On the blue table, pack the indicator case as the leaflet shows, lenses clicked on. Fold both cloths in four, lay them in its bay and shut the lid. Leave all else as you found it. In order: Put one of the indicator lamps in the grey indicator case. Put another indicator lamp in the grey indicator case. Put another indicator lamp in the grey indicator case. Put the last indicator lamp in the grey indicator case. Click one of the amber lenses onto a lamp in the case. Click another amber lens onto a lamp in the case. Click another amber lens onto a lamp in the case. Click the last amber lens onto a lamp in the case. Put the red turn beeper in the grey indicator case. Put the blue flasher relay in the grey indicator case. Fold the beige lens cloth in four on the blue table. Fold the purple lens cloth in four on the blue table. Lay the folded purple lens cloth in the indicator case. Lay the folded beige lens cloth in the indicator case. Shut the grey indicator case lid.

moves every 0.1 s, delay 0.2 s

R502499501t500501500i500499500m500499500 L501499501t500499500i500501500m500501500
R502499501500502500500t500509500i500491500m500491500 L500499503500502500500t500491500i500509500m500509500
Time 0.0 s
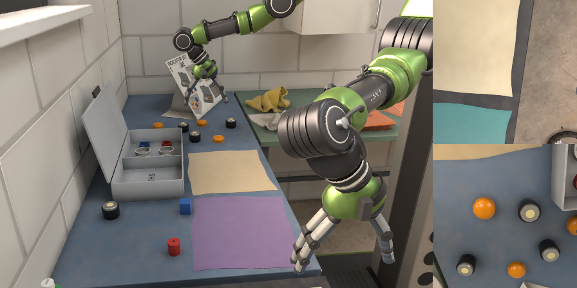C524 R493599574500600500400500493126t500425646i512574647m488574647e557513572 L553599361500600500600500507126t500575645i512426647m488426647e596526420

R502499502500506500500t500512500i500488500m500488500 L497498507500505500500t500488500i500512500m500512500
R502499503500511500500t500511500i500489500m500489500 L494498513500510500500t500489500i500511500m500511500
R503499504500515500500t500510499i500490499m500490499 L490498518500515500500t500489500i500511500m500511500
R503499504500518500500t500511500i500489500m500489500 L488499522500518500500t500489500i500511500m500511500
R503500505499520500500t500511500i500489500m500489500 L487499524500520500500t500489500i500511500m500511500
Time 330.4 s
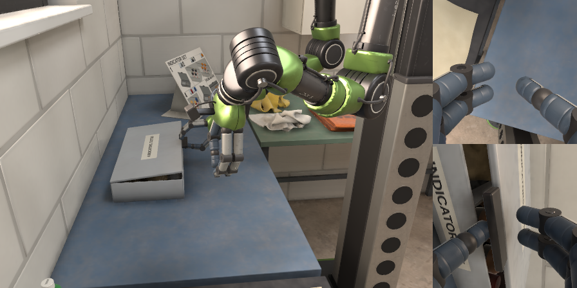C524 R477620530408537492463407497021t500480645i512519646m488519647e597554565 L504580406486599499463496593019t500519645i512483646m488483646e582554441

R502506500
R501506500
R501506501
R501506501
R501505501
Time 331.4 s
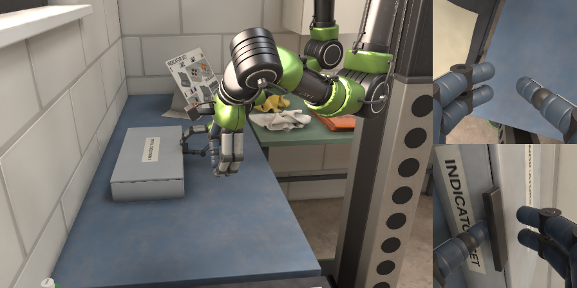C524 R477626530408537492463407497022t500480646i512519646m488519647e596554564 L505580406486599499463496593019t500519645i512483646m488483646e582554441

R501506501t500499500
R501505500t500499500
R501505500
R501504500
R501504501
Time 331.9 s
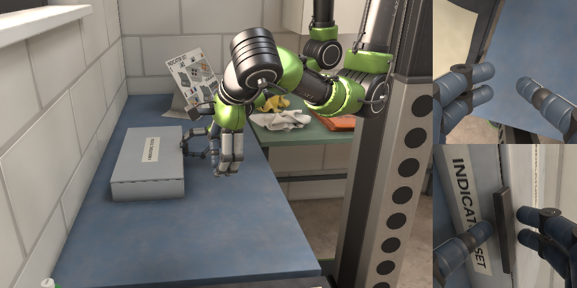C524 R477628530408537492463407497022t500480645i512519646m488519647e595554564 L505580406486599499463496593019t500519645i512483646m488483646e582554441

R501504501
R501504501
R501505500
R501505500i500498500
R500506501i500497500m500497499
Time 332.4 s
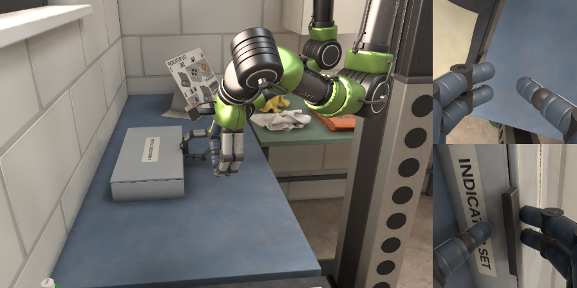C524 R477630530407537492463407497024t500480645i512521647m488521647e594554564 L505580406486599499463496593019t500519645i512483646m488483646e582554441

R500499501500500500500i500495499m500495499
Ri500494499m500494499
Ri500493499m500493499
hold
Ri500495499m500495499
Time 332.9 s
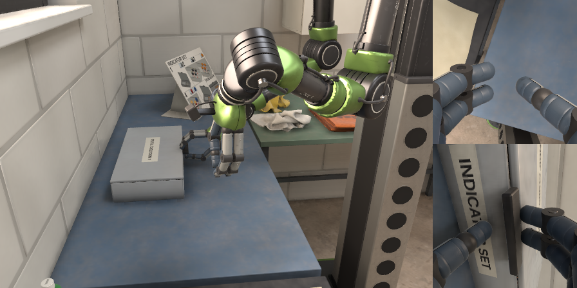C524 R477630530407536492464407496024t500480645i512521647m488521647e594554564 L505580406486599499463496593019t500519645i512483646m488483646e582554441

Ri500495499m500495499
R501502501500500499500t500496500i500500499m500500499 Lt500505500i500495500m500495500
R502500501t500487500i500510499m500510499 Lt500514500i500486500m500486500
R504497501t500480500i500521499m500522499 Lt500521500i500479500m500478500
R507495501t500475500i500532499m500531499 Lt500525500i500474500m500474500
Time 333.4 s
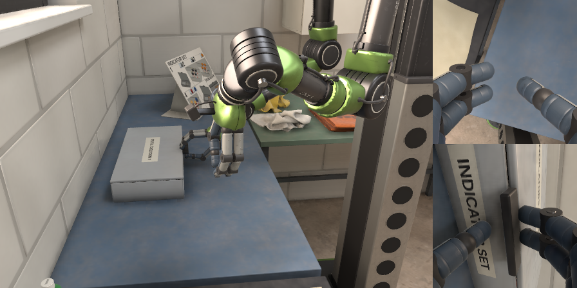C524 R477630530407537492463407496029t500476646i512522646m488522646e594554564 L505580406486599499463496593028t500523645i512478646m488478646e582554441

R512494501t500473500i500531500m500530500 Lt500527500i500472500m500472500
R517495502t500472500i500527500m500528500 Lt500528500i500472500m500472500
R521495502t500473500i500525500m500526500 Lt500528500i500473500m500473500
R523494502t500483500 Lt500517500i500483500m500484500
R522492502t500490499 Lt500511499i500488499m500489499
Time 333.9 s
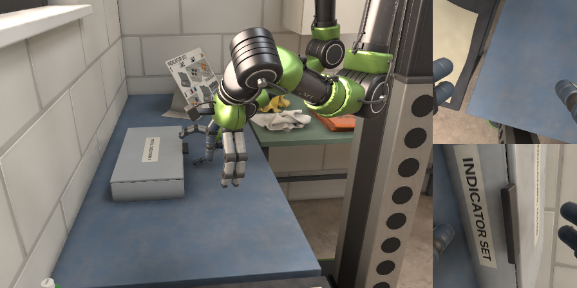C524 R482628531408537492463407496103t500440646i512560647m488560647e598554565 L505580406486599499463496593100t500560646i512442647m488442647e582554441

R518493504500500499500t500491497 Lt500504500
R512492506500500498500t500492497
R510488509500500496500t500494498
R511485512500500495500t500499500 Lm500499500
R513483514500500495500t500502501
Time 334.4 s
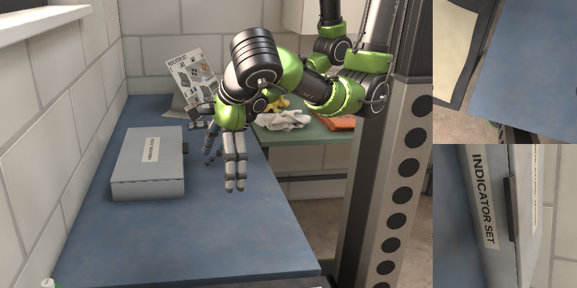C524 R489625532408539492461408496126t500424645i512574646m488574646e605552569 L504580406486599499463496593126t500575646i512426646m488427646e582554441

R513482514500500495500
R512482514500500495500
R510482515500500494500
R509482516500501494500
R507482517501501494500
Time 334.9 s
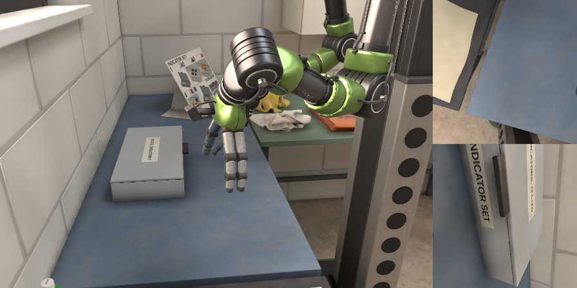C524 R495617539412547492453412496126t500424645i512574646m488574646e613550570 L505580406486599499463496593126t500575646i512426646m488426646e582554441

R507482517501501494500
R506482517501501495500
R505483516500501495500
R504486514500501496500
R503489511500501496500
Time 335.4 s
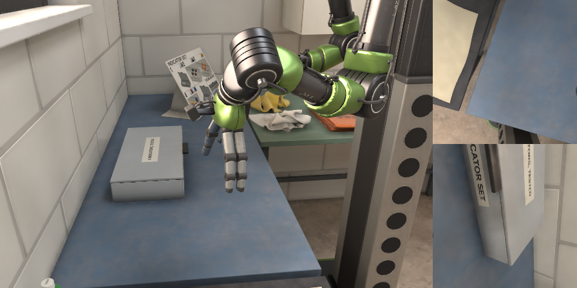C524 R498609546417555493445417496126t500424645i512574646m488574646e618549567 L505580406486599499463496593126t500575646i512426646m488426646e582554441

R503493508
R502495505
hold
hold
hold
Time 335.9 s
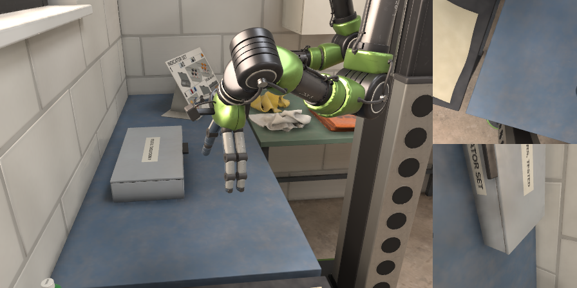C524 R498606549419558494442419497126t500424645i512574646m488574646e618549565 L504580406486599499463496593126t500575646i512426646m488426646e582554441

hold
hold
hold
hold
hold
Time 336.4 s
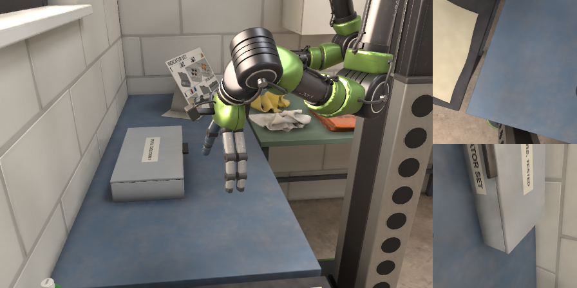C524 R498606549419558494442419497126t500424645i512574646m488574646e618549565 L505580406486599499463496593126t500575646i512426646m488426646e582554441

hold
hold
hold
hold
hold
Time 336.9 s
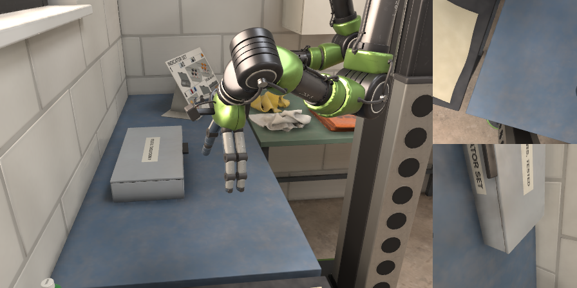C524 R498606549419558494442419497126t500424645i512574646m488574646e618549565 L505580406486599499463496593126t500575646i512426646m488426646e582554441

done
